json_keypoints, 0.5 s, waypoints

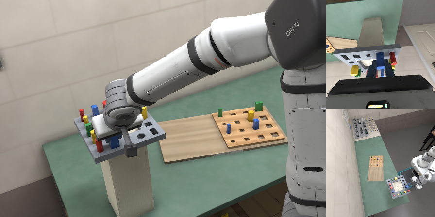R 509 213 1139, 58 -5 -81, 10 99 1, 21. Camera -229 483 1738, 72 -41 -56, -54 -84 -7
{"arm": {"points": [438.9, 219.1, 1235.9, 506.6, 192.2, 1138.4, 510.8, 233.2, 1138.7]}}

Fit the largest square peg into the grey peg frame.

{"arm": {"points": [439.0, 219.1, 1227.0, 507.2, 196.7, 1129.5, 510.5, 228.7, 1129.8]}}
